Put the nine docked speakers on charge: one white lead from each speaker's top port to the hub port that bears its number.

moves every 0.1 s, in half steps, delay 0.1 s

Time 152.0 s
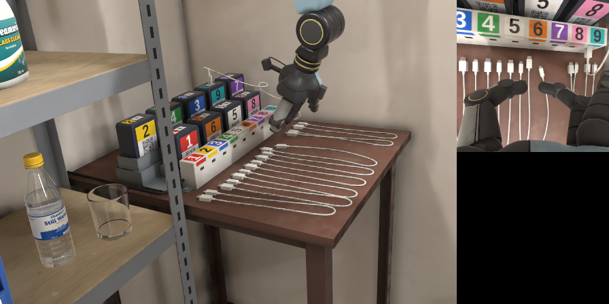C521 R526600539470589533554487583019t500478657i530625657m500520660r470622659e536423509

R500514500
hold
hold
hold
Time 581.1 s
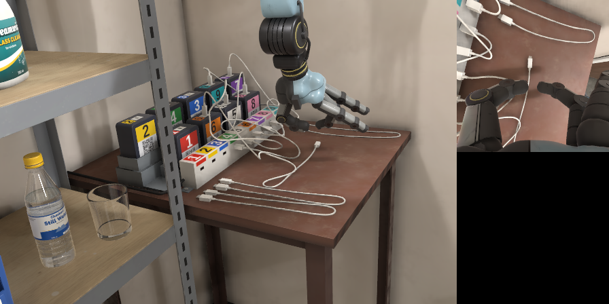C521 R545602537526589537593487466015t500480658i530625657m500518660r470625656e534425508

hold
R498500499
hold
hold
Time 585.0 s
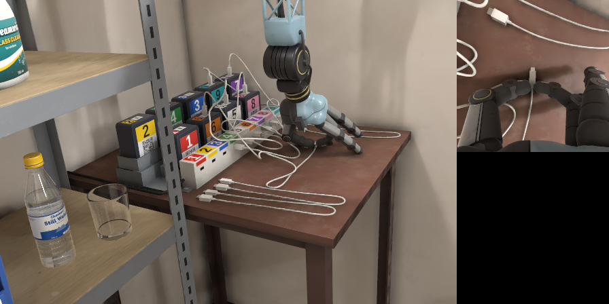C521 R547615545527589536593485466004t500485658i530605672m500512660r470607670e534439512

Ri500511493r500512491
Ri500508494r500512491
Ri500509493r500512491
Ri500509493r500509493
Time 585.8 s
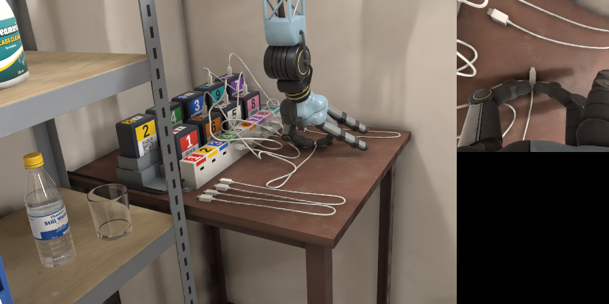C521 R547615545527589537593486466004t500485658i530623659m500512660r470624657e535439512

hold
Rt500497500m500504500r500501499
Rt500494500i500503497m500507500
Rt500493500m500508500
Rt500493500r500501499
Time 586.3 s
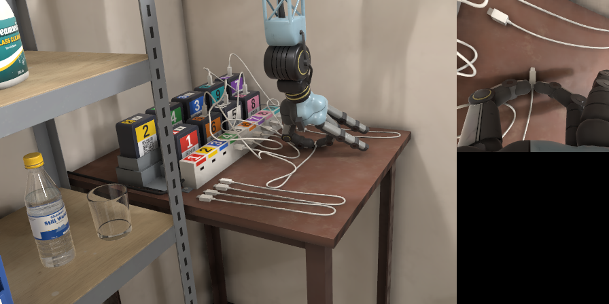C521 R547615545527589537593486466009t500483657i530623659m500516660r470624658e535439512

Rt500494501m500501500
hold
hold
Rt500497502
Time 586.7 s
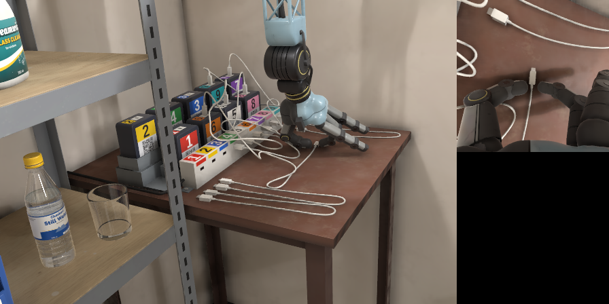C521 R547615545527589537593486466017t500478657i530623659m500518660r470623658e535439512

hold
Rt500498503
hold
hold
Rt500499503
hold
hold
R501502498
hold
hold
R501504498
hold
Rt500499501
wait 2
Rt500503500i500502498m500497500
Rt500505500m500495500
Rm500495500
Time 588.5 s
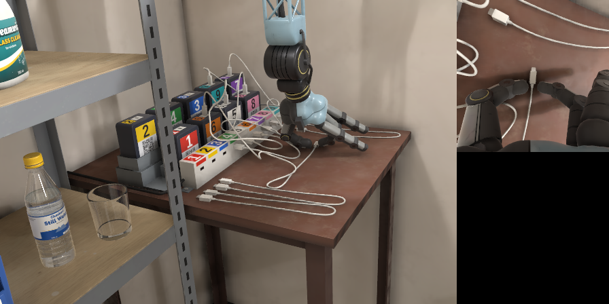C521 R547615545526589537593487466014t500480658i530622659m500517660r470623658e535438512

Rt500504500m500495500
Rt500504500m500495500
Rm500495500
Rt500501499m500495498r500501499
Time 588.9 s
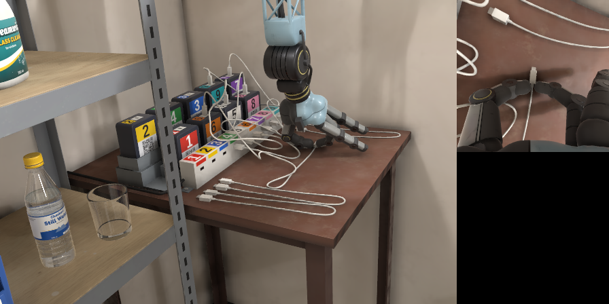C521 R547615545526589537593486466005t500485658i530622660m500513661r470623658e535438512

Rt500507495i500499500m500486492r500498502
Rt500512492i500496503m500478486r500494505
Rt500514491i500493506m500476484r500491507
Ri500494505r500491507
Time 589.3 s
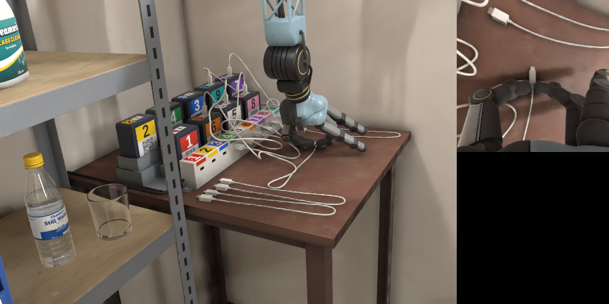C521 R547615545527589537593486466004t500485658i530617663m500512661r470621660e535439512

Ri500495503r500492506
Ri500496503r500492505
Ri500498502r500492505
hold
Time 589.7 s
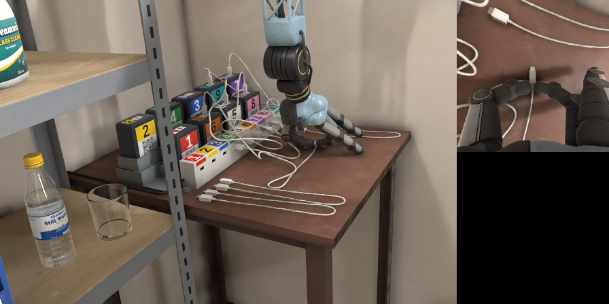C521 R547615545527589537593486466004t500485658i530607671m500512661r470610668e534439512

Rt500514491r500492505
Ri500498501r500492505
Ri500496502r500492505
R500502500
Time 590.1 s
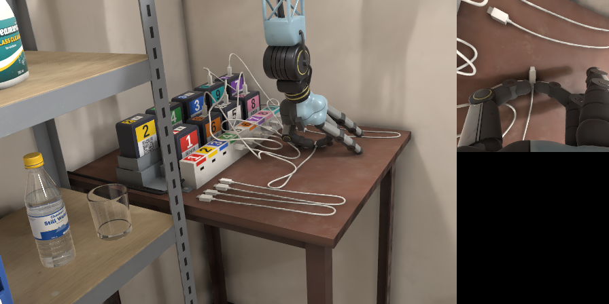C521 R547615545527589536593486466004t500485658i530607671m500512661r470608670e534439512

Ri500508495r500507495
Ri500513491r500512491
Ri500513491r500512491
Ri500505496r500512490
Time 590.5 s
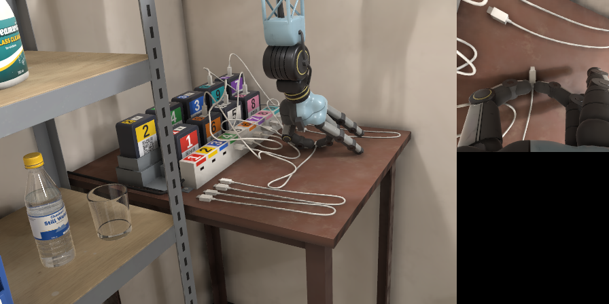C521 R547615545527589536593486466004t500485658i530613667m500512661r470612667e534439512

Ri500505496
Ri500505496r500504496
Rr500501500
hold
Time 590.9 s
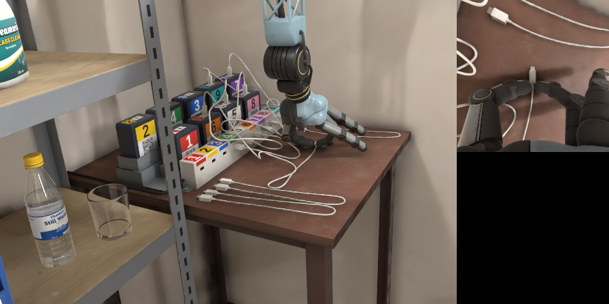C521 R547615545527589537593486466004t500485658i530618663m500512661r470623658e534439512

hold
hold
R500492500
R501480498
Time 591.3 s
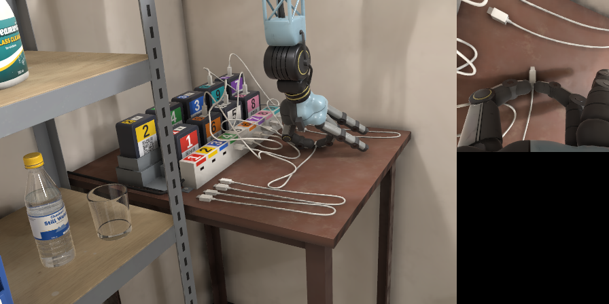C521 R547615545527589537593486466004t500485658i530621661m500512661r470623658e534439512

R501462498
R502450496500498500500
R498444495498488495500
R496444494496478489500
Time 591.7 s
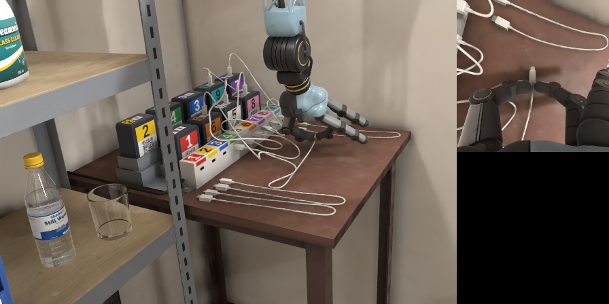C521 R547609544526589537593486466004t500485658i530621661m500512661r470623658e535432511

R494446495496470485500
R494450495495468484500
R491452496495466484500
R487454496492466485500
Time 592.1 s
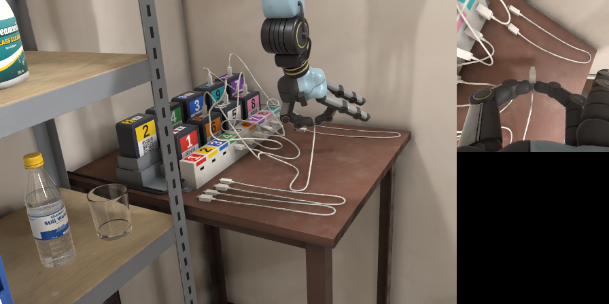C521 R546597543527588540596476488004t500485658i530621661m500512661r470623658e532420504

R475462496489466486500
R466472496487468487500
R456484498485468486500
R452494498485468486500
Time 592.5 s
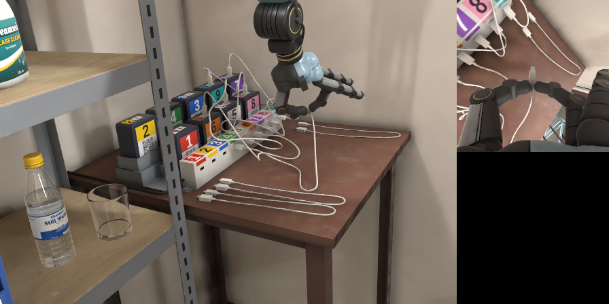C521 R542590542526588540594467510004t500485658i530621661m500512661r470623658e531415500

R452500498481468488500
R453502499478468491500
R455504500476470495500
R455504500476470495500
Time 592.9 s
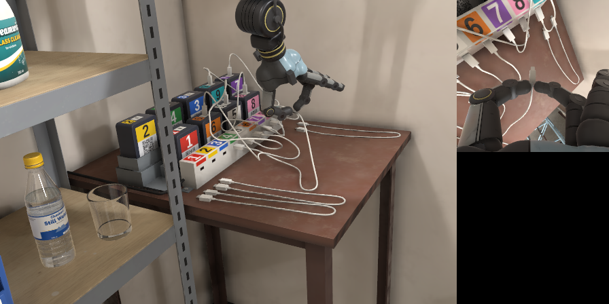C521 R531589542525591533585462538004t500485658i530621661m500512661r470623658e536414505

R455506500475470496500
R457508501475470496500
R462514504473470500500
R464518505472472502500
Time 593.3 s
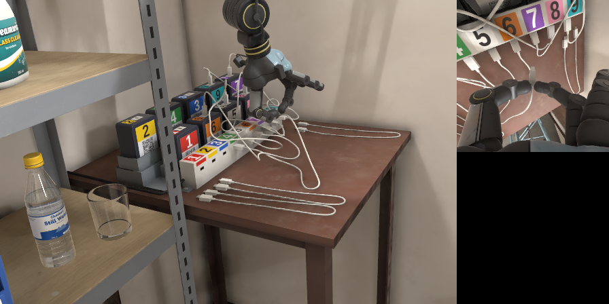C521 R523590541523594524575467557004t500485658i530621661m500512661r470623658e544417513

R466522505472472502500
R469526505472472502500
R470526507473472505500
R468522511476476504500
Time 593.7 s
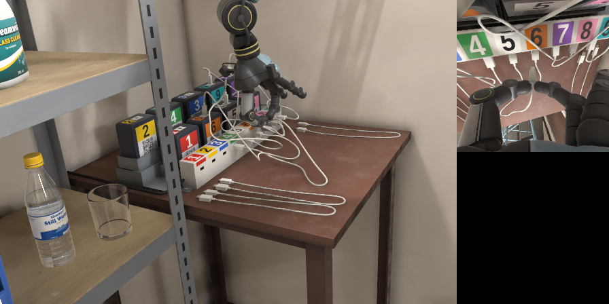C521 R516595542520597510561479576004t500485658i530621661m500512661r470623658e556426526

R468514515483484503500
R467506517
R473496513499500506500
R481490511502500510500
